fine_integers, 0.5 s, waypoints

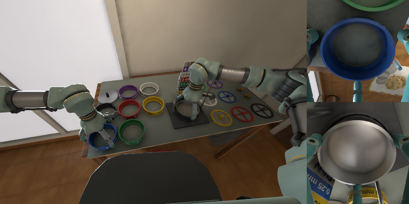R 494 -216 59, 0 0 -100, -59 81 0, 119, tips 0 -69 148, 58 32 147, -59 32 147. L 363 218 54, 0 0 -100, -70 -72 0, 138, tips 0 77 146, 67 -38 146, -67 -38 146. Base. Head -3 47. Camera 106 -4 537, 68 -4 -73, -6 -100 0
49410,-21628,5947,9749,-29835,27,11876,0,-6883,14770,5806,3227,14714,-5853,3238,14731,36301,21768,5379,-29115,11789,82,13769,0,7691,14633,6657,-3832,14648,-6655,-3834,14649,0,0,0,-561,8164

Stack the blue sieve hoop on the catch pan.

49417,-21619,5582,9753,-29839,39,10383,0,-5788,14868,4307,2324,14813,-4353,2337,14830,36282,21784,4730,-29127,11785,59,12510,0,6692,14633,5857,-3432,14648,-5855,-3434,14649,-20,-16,0,-592,8164
